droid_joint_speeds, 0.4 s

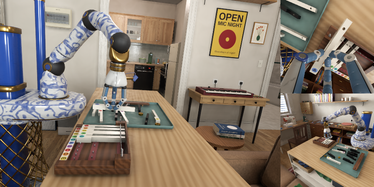R joints 17 38 -45 88 28 72 23, 393 -343 989, -6 10 -99, 0 -100 -10, 11, tips 0 -17 147, 9 7 145, -10 7 145. Torso joints 529. Base. Camera 392 -1066 1209, 14 97 -22, 99 -13 8

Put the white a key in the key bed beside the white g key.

[0.00, 0.00, 0.00, 0.00, 0.00, 0.00, 0.00, 1.00, 0.000, 0.000, 0.000, 0.000, 0.000, 0.000, 0.000, 0.000, 0.000, 0.000, -0.050, -0.174, -0.005]
